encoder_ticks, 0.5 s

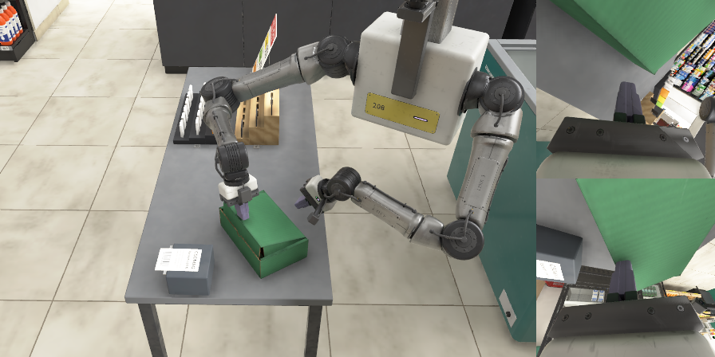R joints 47 57 -56 111 72 -79 -17, 485 -280 133, 12 23 -97, -89 46 0, 0. L joints 46 10 -82 110 44 -58 -84, 327 -177 100, 4 -71 -71, 3 -71 71, 0. Torso joints 372. Base. Camera 1305 299 1108, -65 -40 -65, -52 85 0
2585,2696,1407,3308,2870,1144,1859,0,2569,2161,1112,3302,2545,1393,1091,0,372,0,0,2048

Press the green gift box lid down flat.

2563,2684,1374,3267,2844,1196,1837,1,2591,2160,1127,3353,2555,1346,1127,0,371,0,0,2048
